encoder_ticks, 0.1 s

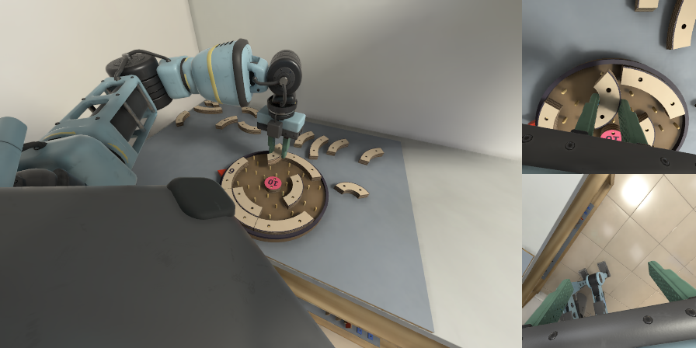R joints 152 74 -90 129 -68 105 -112, 376 -328 180, 0 0 -100, -17 -99 0, 110. L joints 133 66 -91 111 -86 94 70, 489 346 79, 1 0 -100, 41 -91 0, 29. Torso joints 267. Base. Head 52 47. Camera 204 63 407, 42 54 -73, 79 -62 0
3780,2885,1025,3512,1279,3241,771,110,3560,2795,1010,3311,1073,3113,2841,29,267,0,0,2048,2640,2582

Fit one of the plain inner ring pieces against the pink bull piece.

3776,2886,1021,3513,1274,3236,770,110,3544,2794,1028,3396,1079,3112,2734,26,270,0,0,2048,2639,2582
